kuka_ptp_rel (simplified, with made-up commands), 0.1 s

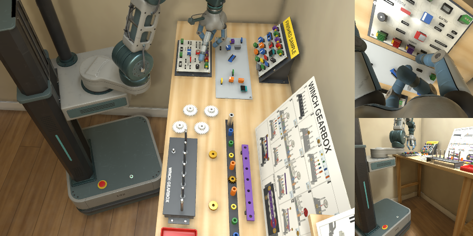R joints 38 -57 14 102 -1 64 -30, 540 26 875, -1 1 -100, 63 78 0, 84, tips 0 -126 136, 18 0 157, 0 -23 109, -18 0 157. Torso joints 477. Base. Camera 113 -912 1725, 17 57 -81, 96 -29 -1

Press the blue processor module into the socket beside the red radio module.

PTP_REL {A1 -0.10, A2 2.95, A3 2.10, A4 -3.24, A5 -0.21, A6 1.22, A7 -0.03}
GRIP(84.3)
